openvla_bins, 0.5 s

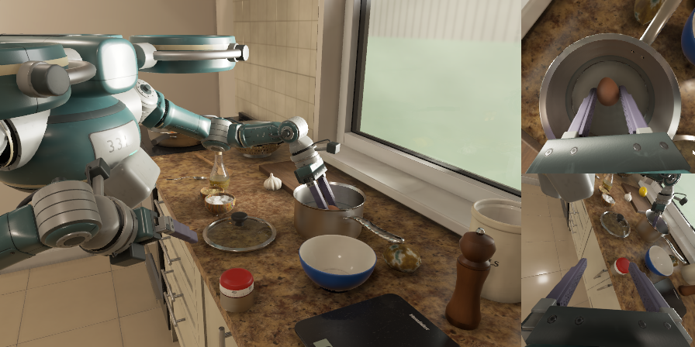R -151 113 638, 23 31 92, 94 -31 -13, 80. L 177 98 1017, 43 90 9, -47 31 -83, 41. Camera 489, 0 -94 -35

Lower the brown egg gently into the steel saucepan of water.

128 128 128 128 128 128 255 131 141 131 128 128 128 177
